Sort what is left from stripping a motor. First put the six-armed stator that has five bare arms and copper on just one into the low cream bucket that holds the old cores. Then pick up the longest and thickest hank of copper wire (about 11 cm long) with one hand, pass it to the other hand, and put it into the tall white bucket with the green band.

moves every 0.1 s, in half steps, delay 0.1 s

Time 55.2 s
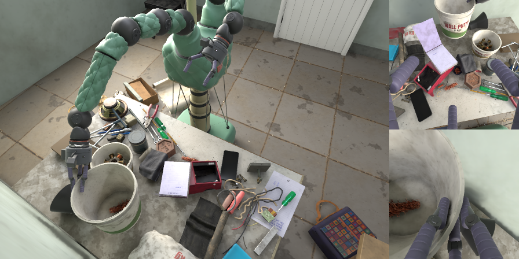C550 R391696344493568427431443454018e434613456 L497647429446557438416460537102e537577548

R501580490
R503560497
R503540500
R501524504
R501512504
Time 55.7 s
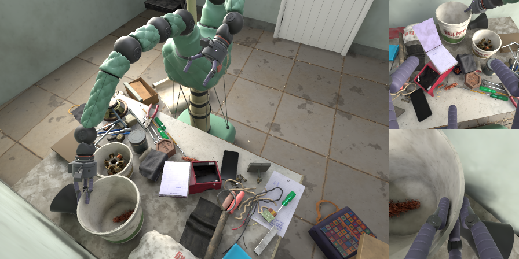C550 R391712341493568427431443454018e433627453 L497647429446557438416460537102e537577548

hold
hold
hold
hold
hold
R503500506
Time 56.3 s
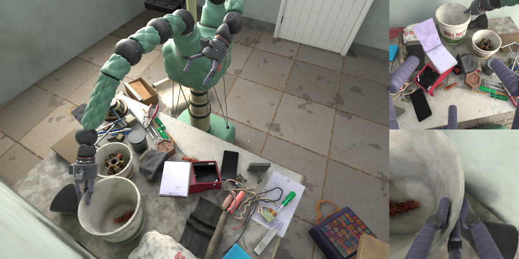C550 R391714341493568427431443454018e432629453 L497647429446557438416460537102e537577548

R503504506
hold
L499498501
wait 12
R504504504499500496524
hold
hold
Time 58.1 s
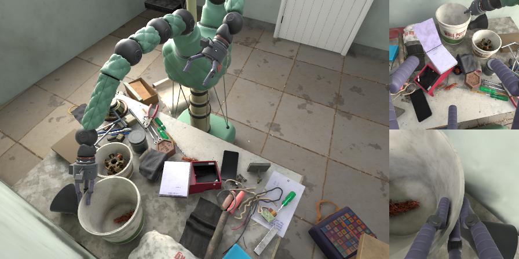C550 R391714341493568427432443454018e432629453 L497647429446557438416460537102e537577547

hold
R501502504
hold
hold
L500496506
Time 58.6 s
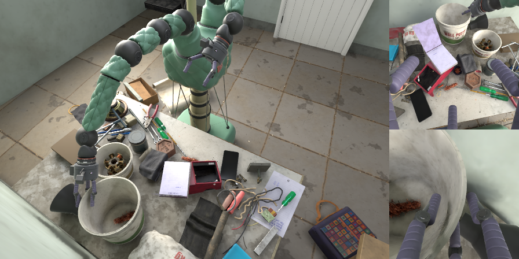C550 R391715341494568427431444454043e432630452 L497647429446557438416460537102e537577547

R500492506
R499486504
R497474506499500501509
R496460507
R494442514500500500537
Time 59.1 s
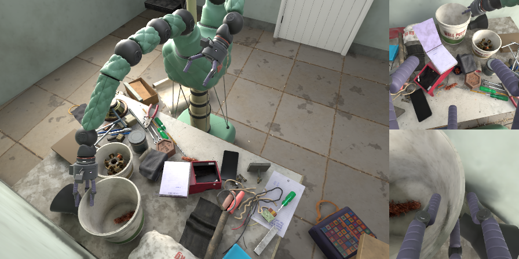C550 R391713341494567426431444455043e432628453 L497647429446557438416460537102e537577548

R494424523
R497408534500500500540
R500396548500500500526
R503398559
R506404562
